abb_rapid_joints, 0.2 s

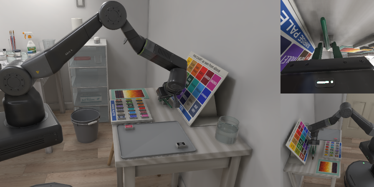R joints 22 64 54 49 71 59, 694 -125 825, 26 67 -70, -96 25 -11, 29. Torso joints 431. Base. Camera 2 -936 1292, 51 77 -39, 83 -55 2
MoveAbsJ [21.6,64.5,54.1,49.2,70.7,59.5], vmax, fine, tool0;
g_MoveTo 28.6;
Set_torso [430.8];
Set_base [0.0,0.0,0.0];

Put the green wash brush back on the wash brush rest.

MoveAbsJ [21.6,64.1,54.1,49.1,70.9,59.8], vmax, fine, tool0;
Set_base [-0.2,0.1,0.0];
